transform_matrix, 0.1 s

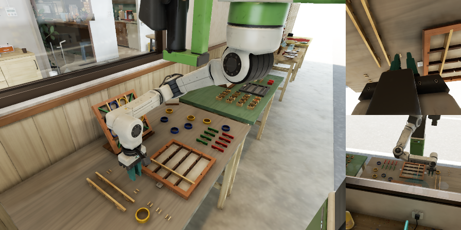R 596 234 67, -1 0 -100, 1 -100 0, 20. Base. Camera 175 571 650, 51 -70 -51, -80 -60 2
matrix: 1.000 0.006 -0.008 0.596 0.006 -1.000 -0.004 0.234 -0.008 0.004 -1.000 0.067; gripper: 0.020
base: 0.000 0.000 0.000

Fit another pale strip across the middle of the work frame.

matrix: 1.000 0.008 -0.004 0.620 0.008 -1.000 0.001 0.277 -0.004 -0.001 -1.000 0.060
